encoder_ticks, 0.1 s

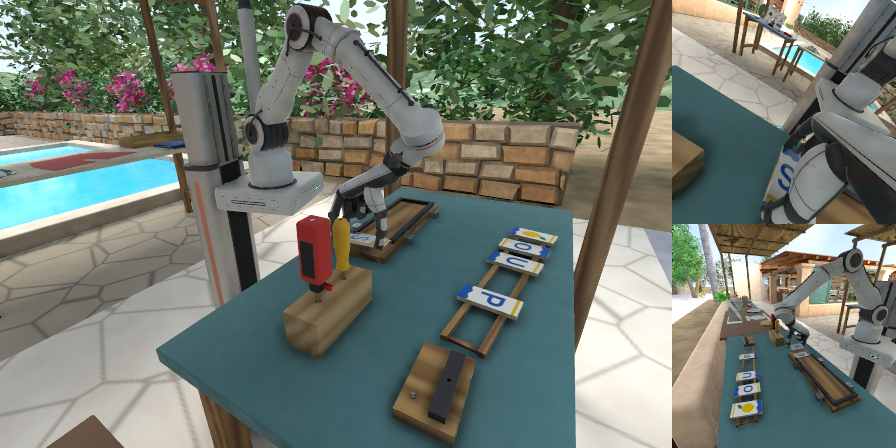R joints 25 35 95 -47 103 144, 439 -273 67, -3 -15 -99, -98 21 0, 70, tips 21 5 177, 22 129 178, 9 64 89, -14 60 80, -31 59 72. Torso joints 521. Base. Camera 637 -987 419, -30 87 -39, 95 32 -4
2331,2449,3130,1518,3217,3686,70,21,5,177,22,129,178,9,64,89,-14,60,80,-31,59,72,521,0,0,2048

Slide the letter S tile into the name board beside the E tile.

2342,2467,3122,1536,3229,3702,55,22,36,176,23,97,177,9,63,89,-15,60,80,-30,59,73,521,0,0,2048
